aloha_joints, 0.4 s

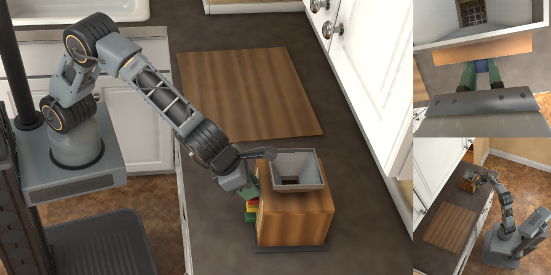R joints 58 21 92 32 46 -61, 410 -424 134, 54 -14 -83, -26 -96 0, 25. Torso joints 458. Base. Camera 42 -1103 1043, 25 67 -70, 95 -32 3
[1.009, 0.361, 1.611, 0.559, 0.795, -1.065, 0.27, 0.458, 0.000, 0.000, 0.000]

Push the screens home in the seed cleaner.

[1.007, 0.366, 1.607, 0.568, 0.793, -1.074, 0.51, 0.458, 0.000, 0.000, 0.000]
